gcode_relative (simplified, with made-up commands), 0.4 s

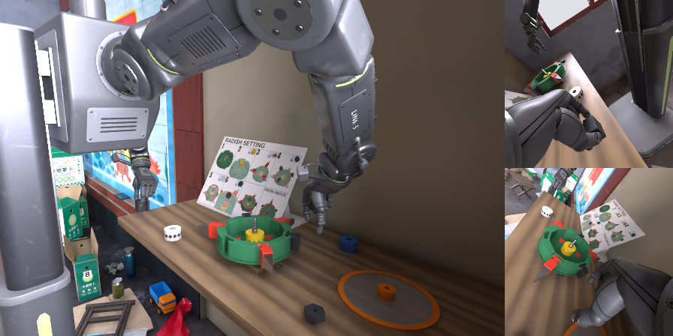R 328 -383 162, 0 1 -100, 58 82 1, 33, tips 13 8 104, 12 70 105, 6 36 62, -8 34 55, -18 33 50. L 237 230 74, -21 1 -98, 3 100 0, 11, tips 13 -22 104, 13 -55 105, 5 -37 56, -8 -34 50, -18 -33 45. Base. Camera -192 -699 407, 71 67 -21, 69 -72 2

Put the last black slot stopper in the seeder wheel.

T1 G91 G1 X0.0 Y0.0 Z0.0 A0.0 B0.0 C0.0 S33.2
T2 G91 G1 X3.7 Y-99.1 Z14.5 A0.0 B0.6 C-0.1 S0.0
T2 M100 (middle) 0.1 -0.1 -3.1
T2 M100 (ring) -0.9 -0.8 -2.8
T2 M100 (little) -0.4 -1.1 -2.5
